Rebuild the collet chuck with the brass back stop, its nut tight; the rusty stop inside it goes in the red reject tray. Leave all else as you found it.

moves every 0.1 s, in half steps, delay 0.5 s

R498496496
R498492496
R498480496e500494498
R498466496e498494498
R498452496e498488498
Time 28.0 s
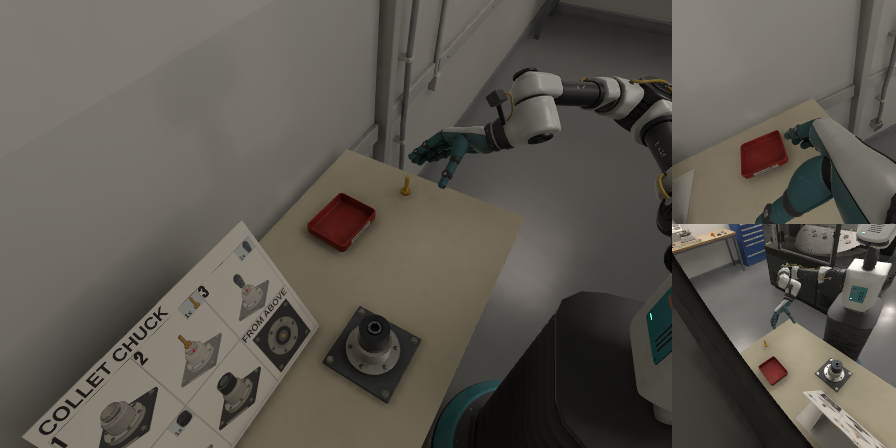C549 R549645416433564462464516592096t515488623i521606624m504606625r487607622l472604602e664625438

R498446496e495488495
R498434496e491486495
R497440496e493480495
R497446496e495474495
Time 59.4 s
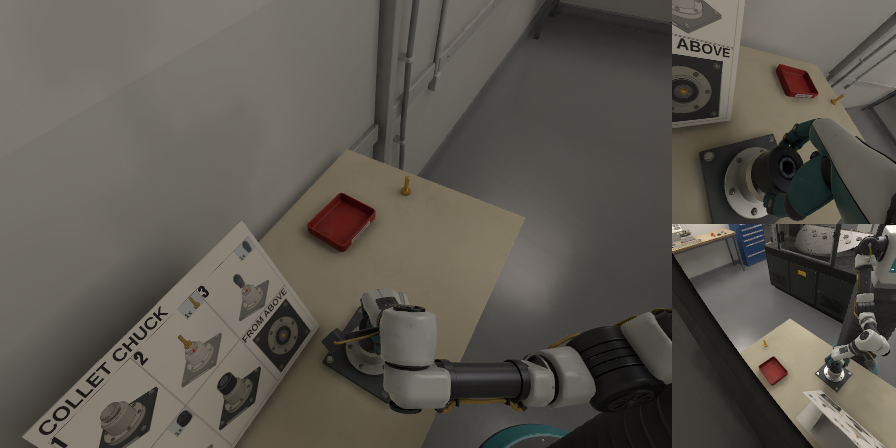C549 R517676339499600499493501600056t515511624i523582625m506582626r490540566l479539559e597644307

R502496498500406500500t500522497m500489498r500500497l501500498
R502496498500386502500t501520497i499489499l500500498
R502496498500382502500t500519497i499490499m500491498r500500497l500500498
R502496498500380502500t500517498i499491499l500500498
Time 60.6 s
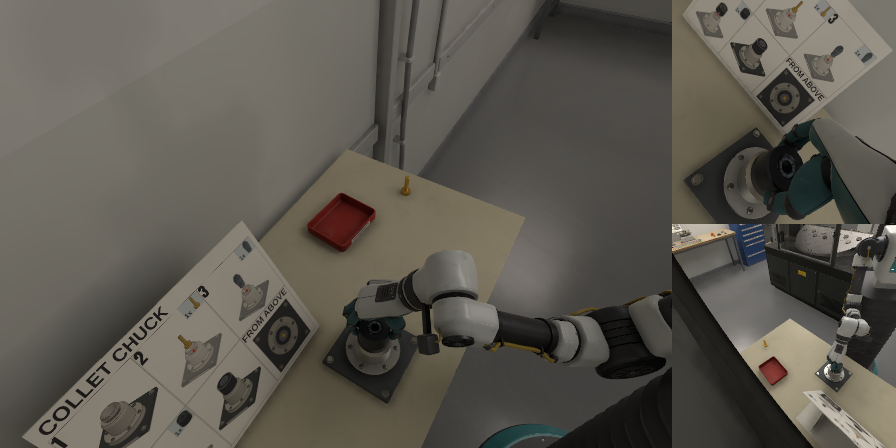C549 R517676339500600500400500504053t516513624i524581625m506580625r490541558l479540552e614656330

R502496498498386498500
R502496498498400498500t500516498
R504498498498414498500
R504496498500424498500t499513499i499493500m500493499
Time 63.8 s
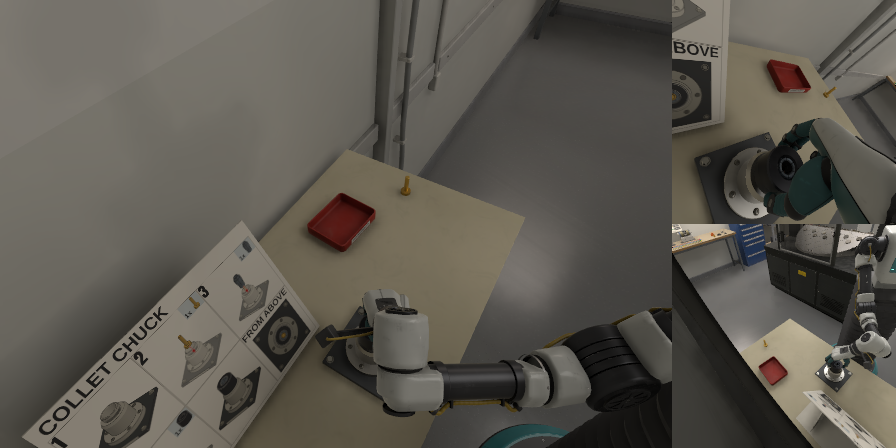C549 R517676339500600500495500600056t515511624i524582626m507581625r490540566l479539559e597644307

R502496498500380502500t501518497m500491498r500500497l500500498
R502498498500380502500t500517498i499490499l500500498
R502498498500382502500t500515498i499491499m501492499r500501497l500500498
R502498496500382500500l500501498
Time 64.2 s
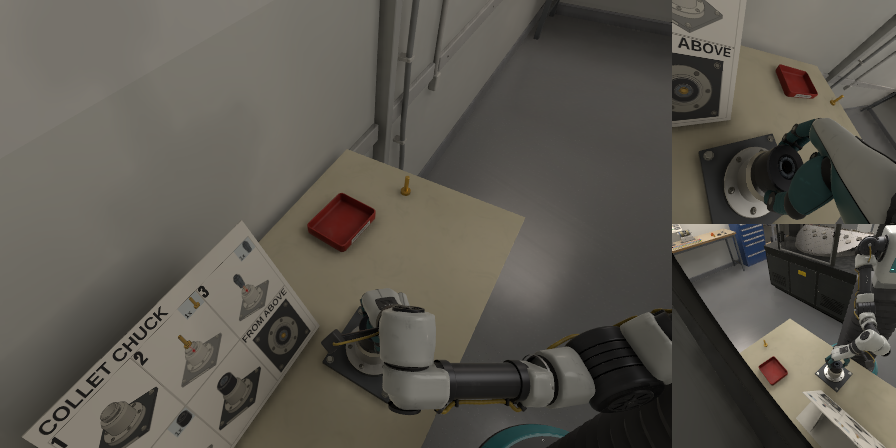C549 R517676339500600499468501595052t515513624i524581625m506580625r490540562l479539556e604650308

R502498496500384500500t500514498m500493499r500501498
R502498496500384500500r500501499
R502498496498380500500i499492499r500501499l500501499
R502498496498380500500r500501499
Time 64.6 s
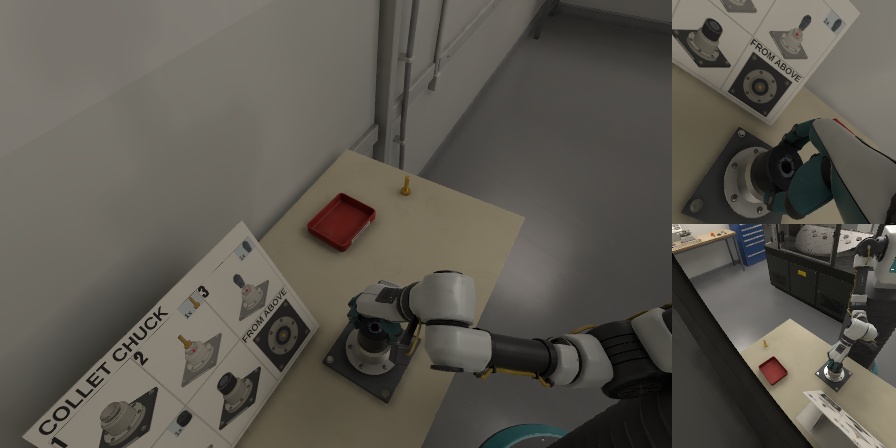C549 R517676339500600499408500540053t516513624i524581625m506580625r490540559l479540553e613656321

R504498498498380500500
R504498498498384500500
R504498498498388500500t501516498i500491499r499501499
R502498498498402500500
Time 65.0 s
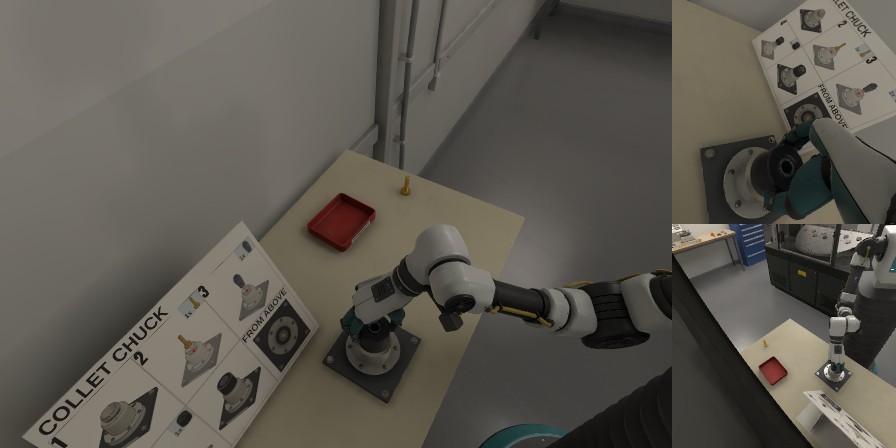C549 R517676339500600501408500461053t515513624i524581625m506580625r490541557l479541551e611652339

R502498498500416500500
R504496498500428500500t500511499i499494500m501495499
R504496497500458500500t500503500i499498500m500498500
R504496498500496500500t500499500i500501500m500501500
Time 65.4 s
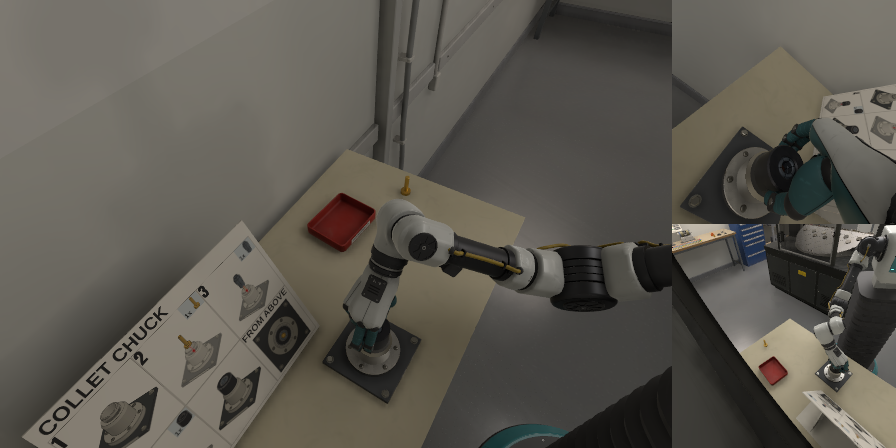C549 R517676339499600500466500406053t515513624i523581625m506580625r490542556l478541551e596639344

R504496498502536500500t500497500i500504500m500504500
R504496500500564500500t500495500i500506500m500506500r500500501
R504496498500584500500t501494500i500506500m500506500r500499502l500499501
R502496498500598500500t500496500i500503500r500498506l501498505
